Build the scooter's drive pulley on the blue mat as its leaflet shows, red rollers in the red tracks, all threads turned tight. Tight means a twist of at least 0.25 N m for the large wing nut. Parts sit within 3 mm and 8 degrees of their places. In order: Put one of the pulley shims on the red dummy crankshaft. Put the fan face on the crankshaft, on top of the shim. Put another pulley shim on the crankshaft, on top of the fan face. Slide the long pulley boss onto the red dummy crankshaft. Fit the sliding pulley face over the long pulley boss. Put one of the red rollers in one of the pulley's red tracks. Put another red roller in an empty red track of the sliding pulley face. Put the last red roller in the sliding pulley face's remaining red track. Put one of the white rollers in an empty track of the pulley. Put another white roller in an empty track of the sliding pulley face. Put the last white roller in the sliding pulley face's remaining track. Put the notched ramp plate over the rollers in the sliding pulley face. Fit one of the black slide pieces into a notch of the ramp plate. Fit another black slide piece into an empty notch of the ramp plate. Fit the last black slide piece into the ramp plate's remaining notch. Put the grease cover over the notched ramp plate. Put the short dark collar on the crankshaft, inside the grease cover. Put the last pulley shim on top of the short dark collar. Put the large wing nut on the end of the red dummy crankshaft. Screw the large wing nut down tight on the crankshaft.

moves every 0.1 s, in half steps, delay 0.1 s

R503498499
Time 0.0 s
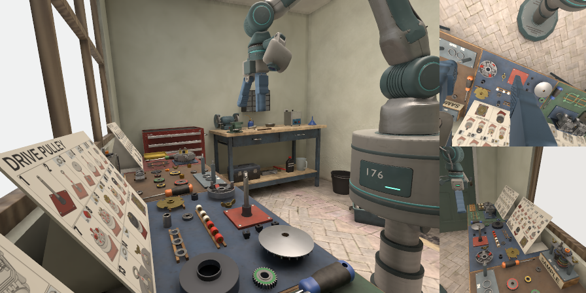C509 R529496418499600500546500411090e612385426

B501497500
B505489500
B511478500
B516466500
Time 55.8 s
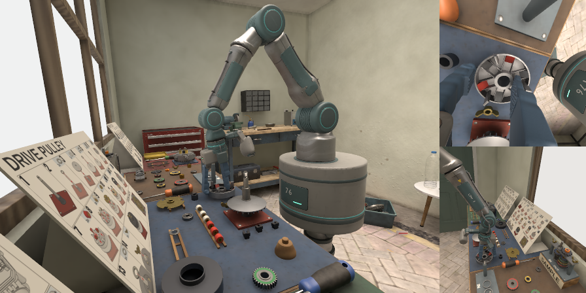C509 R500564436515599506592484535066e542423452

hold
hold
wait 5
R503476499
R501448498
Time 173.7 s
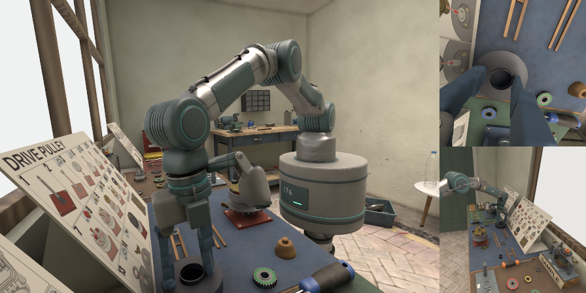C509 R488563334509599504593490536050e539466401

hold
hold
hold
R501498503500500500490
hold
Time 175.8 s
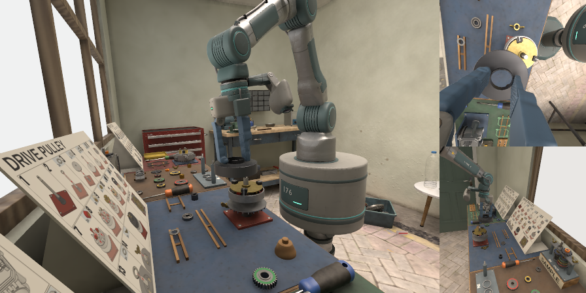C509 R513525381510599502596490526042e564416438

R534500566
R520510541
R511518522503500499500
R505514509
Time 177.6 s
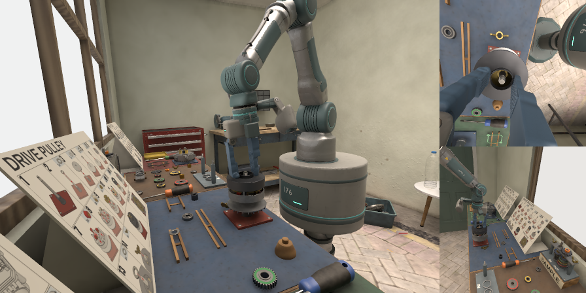C509 R519540393510599503596489525042e566414442

R501520503
R501512503
hold
hold
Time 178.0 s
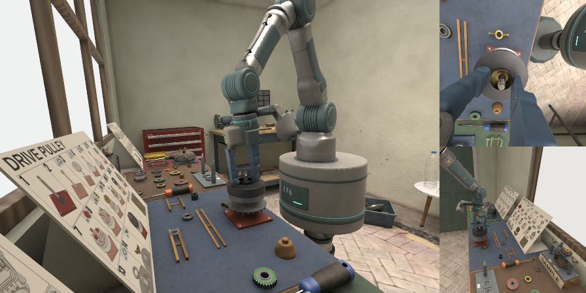C509 R519543393510599503596489525042e564416440

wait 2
R501500503500498500500
R501500503500496500500
R501500503500492500500
R500500504500492500500
R500500504500492500500
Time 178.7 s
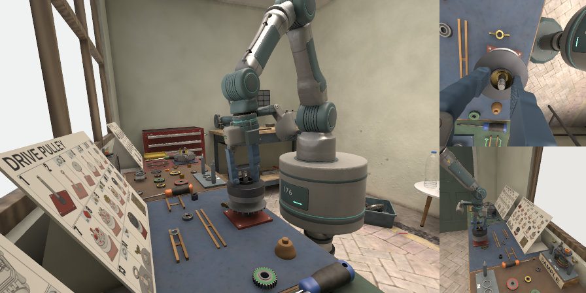C509 R519543394510599503595489528042e564416440

R500500504500492500500
R501500503
hold
hold
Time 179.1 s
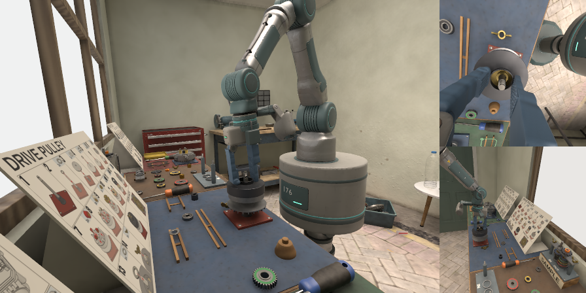C509 R519543394510599503594489532042e564416440

R501500503500500500510
R501500503500500500506
hold
hold
hold
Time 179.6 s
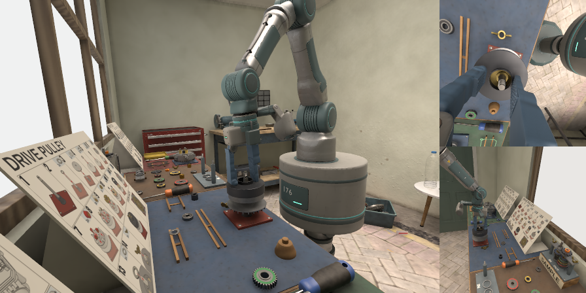C509 R519543394510599504594490532052e564416440

hold
R503492503
R503476503
R494468508499504497500
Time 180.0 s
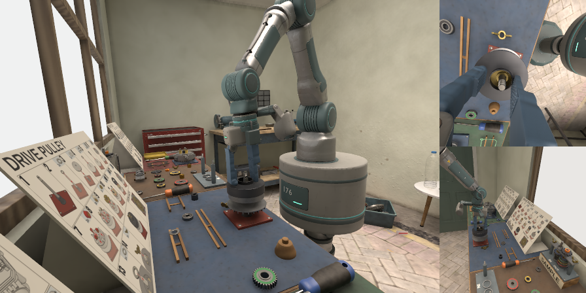C509 R519543394510599504594490532049e564416441

R477474519499508497500
R451488534501512498500
R426498549501516498500
R410504562502522496500
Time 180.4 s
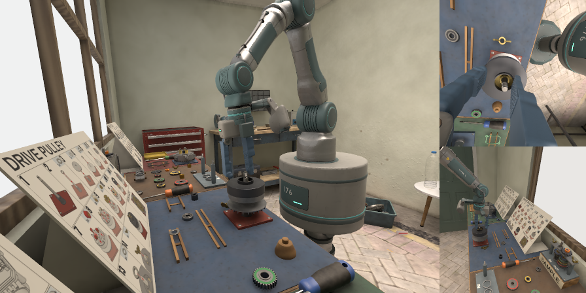C509 R514539397511599503596488527049e563415443

R401506567502528496500
R398506568502530496500
R398506568502532496500
R404516564502530496500
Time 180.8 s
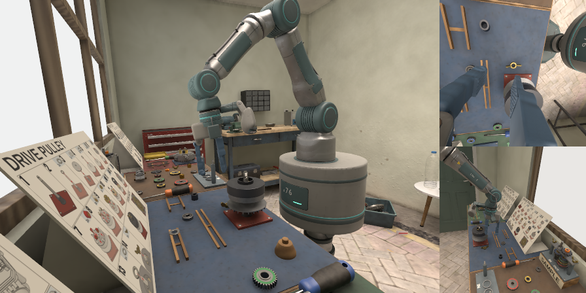C509 R492540411516599501599484507049e548421448

R419530555502524496500
R441548538501520498500
R464560524500516500500
R484560513500512500500
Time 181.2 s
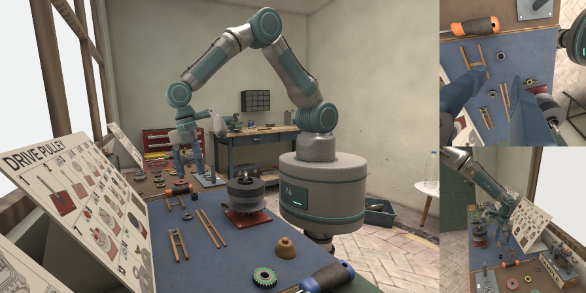C509 R477546421519598498598481492049e538427450

R496546505500508500500
R500528500
hold
hold
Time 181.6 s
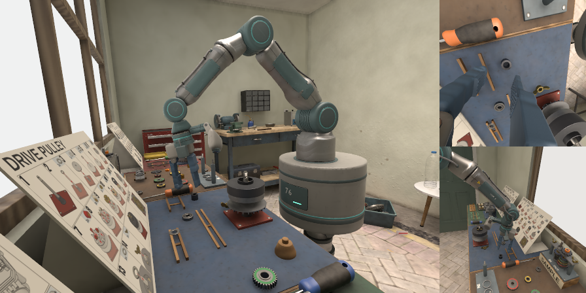C509 R475556422519598497597480485049e532432449

hold
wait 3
R503498499
R503498497
hold
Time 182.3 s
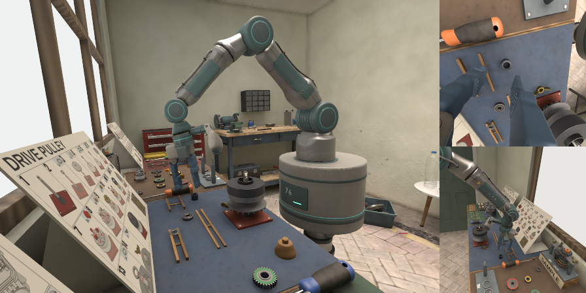C509 R475556422519598497597481486049e532432449

hold
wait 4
R502498501500502500482
hold
hold
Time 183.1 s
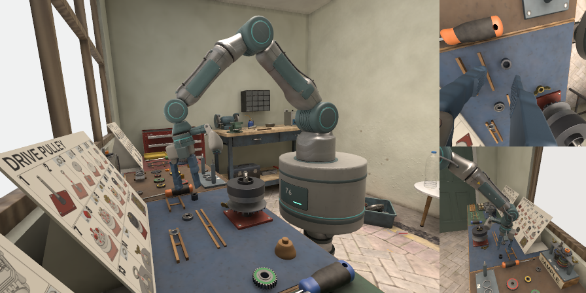C509 R475556422519598497597481485049e532432449

hold
hold
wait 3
R505514515
R508532529
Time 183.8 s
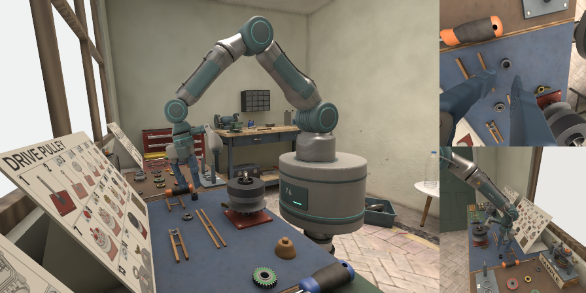C509 R475557422519598497597481485031e532432449

R509542532
R504538521
R503530510
R499520502
